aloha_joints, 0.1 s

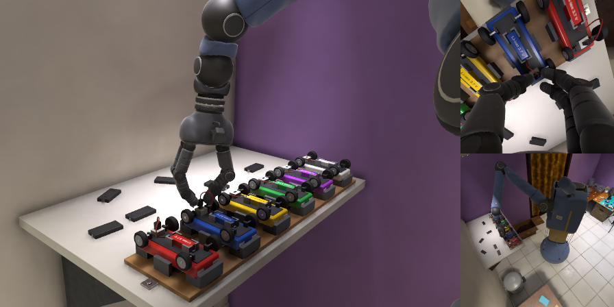R joints 19 126 -46 128 -44 17 100, 388 -658 891, 9 12 -99, 96 25 12, 12, tips 0 -19 176, 15 17 178, -15 16 178. Torso joints 588. Base. Camera 356 109 1231, -4 -95 -31, -100 3 3
[0.325, 2.195, -0.798, 2.234, -0.774, 0.301, 1.746, 0.08, 0.000, -0.019, 0.176, 0.015, 0.017, 0.178, -0.015, 0.016, 0.178, 0.588, 0.000, 0.000, 0.000]

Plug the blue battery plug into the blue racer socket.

[0.326, 2.195, -0.798, 2.234, -0.773, 0.301, 1.746, 0.08, 0.000, -0.019, 0.176, 0.015, 0.017, 0.178, -0.015, 0.016, 0.178, 0.588, 0.000, 0.000, 0.000]
